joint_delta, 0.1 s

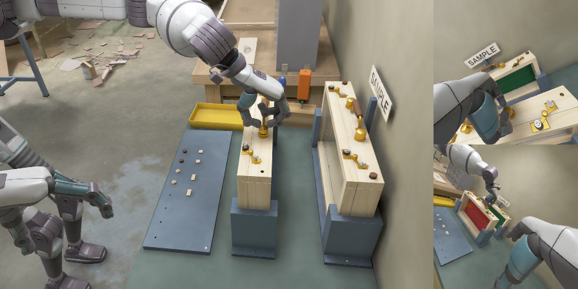R joints 74 99 -54 111 118 -34 -29, 620 -515 347, 25 15 -96, 84 46 29, 119, tips 21 -14 152, 30 130 154, 6 130 155. L joints 108 8 -83 64 48 -79 70, 932 -108 273, 0 -1 -100, -98 -19 0, 3, tips 24 -41 133, 27 -75 135, 9 -54 93. Torso joints 473. Base. Camera 952 -829 783, -16 77 -62, 99 15 -6

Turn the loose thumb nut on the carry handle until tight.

R501500500500502500498500t500500500 L510418492398472352709500t500500500i500499500m500500500 B500500500
